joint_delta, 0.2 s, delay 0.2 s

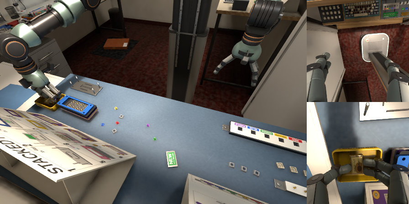R joints 24 20 56 19 -81 -100, 519 -417 18, 0 0 -100, 2 100 0, 24, tips 0 -22 129, 12 18 131, -12 18 131. L joints -46 12 132 9 -85 90, 173 263 62, -1 -1 -100, -13 -99 1, 126, tips 0 75 145, 12 -74 147, -12 -74 147. Torso joints 902. Base. Camera 757 152 471, -61 -27 -75, -37 93 -3

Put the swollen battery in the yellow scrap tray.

R500500499500501500498 B500500500
